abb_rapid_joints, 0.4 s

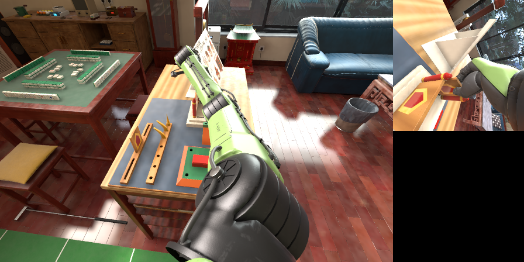R joints 42 57 51 -86 20, 388 -749 145, -44 -16 -88, 37 -93 -2, 4, tips 15 38 125, 24 57 125, 6 56 125, -10 41 60. Torso joints 681. Base. Head -62 46. Camera 73 -71 601, 34 -61 -72, -88 -48 -1
MoveAbsJ [41.8,57.4,50.7,-86.2,20.4], vmax, fine, tool0;
g_MoveTo 3.7;
Set_thumb [15.3,37.9,124.8];
Set_index [23.6,56.6,125.3];
Set_middle [5.7,56.5,124.7];
Set_ring [-9.8,41.4,60.3];
Set_torso [681.4];
Set_base [0.0,0.0,0.0];
Set_head [-61.5,46.1];

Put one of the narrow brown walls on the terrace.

MoveAbsJ [40.8,57.3,52.0,-86.9,20.4], vmax, fine, tool0;
g_MoveTo 0.0;
Set_thumb [15.1,42.9,122.9];
Set_index [23.5,54.1,124.7];
Set_middle [5.6,54.0,123.6];
Set_ring [-9.8,41.0,60.7];
